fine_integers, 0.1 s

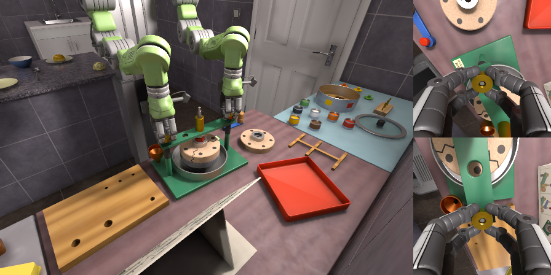R 559 -241 189, 0 0 -100, 97 -23 0, 7, tips 19 -11 146, 18 12 146, -18 10 145, -18 -10 145. L 588 21 188, 0 0 -100, 87 -49 0, 7, tips 18 12 146, 18 -10 145, -18 -12 145, -18 11 145. Base. Camera 1055 -492 590, -61 53 -59, 65 76 1
55882,-24053,18873,-24595,-19500,-15,683,1916,-1065,14579,1842,1218,14577,-1842,1029,14525,-1842,-997,14525,58778,2107,18823,-27156,-15786,-2,672,1827,1230,14553,1842,-1041,14522,-1842,-1161,14523,-1842,1098,14512,0,0,0

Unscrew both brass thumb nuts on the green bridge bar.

55804,-24065,18876,-19138,-24860,-2,0,1872,-365,14296,1842,48,14091,-1842,-8,14127,-1842,-54,14154,58772,2007,18957,-22616,-21780,4,0,1800,634,14288,1842,-17,14068,-1842,-172,14069,-1842,156,14117,-7,-2,-1
